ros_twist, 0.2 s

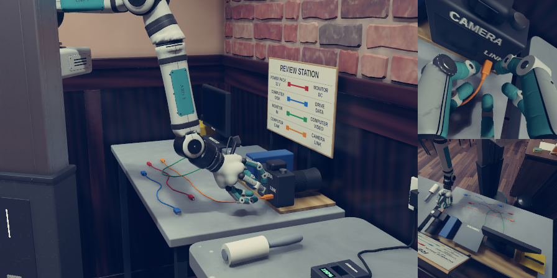R 115 -634 73, 44 -67 -60, -89 -29 -34, 43, tips 0 -29 147, 28 -9 147, 17 24 146, -18 24 146, -28 -9 146. Base. Camera -1182 -823 550, 94 24 -24, 25 -97 -1

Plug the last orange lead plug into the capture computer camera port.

twist: {linear: {x: 0.031, y: 0.129, z: 0.057}, angular: {x: -0.01, y: 0.06, z: 0.30}}
gripper: {position: 0.041}
thumb: {thumb_x: 0.000, thumb_y: -0.010, thumb_z: 0.006}
index: {index_x: 0.012, index_y: -0.004, index_z: 0.007}
middle: {middle_x: 0.010, middle_y: 0.011, middle_z: 0.007}
ring: {ring_x: -0.007, ring_y: 0.011, ring_z: 0.005}
little: {little_x: -0.016, little_y: -0.002, little_z: 0.005}
cmd_vel: {linear: {x: 0.000, y: 0.000}, angular: {z: 0.00}}
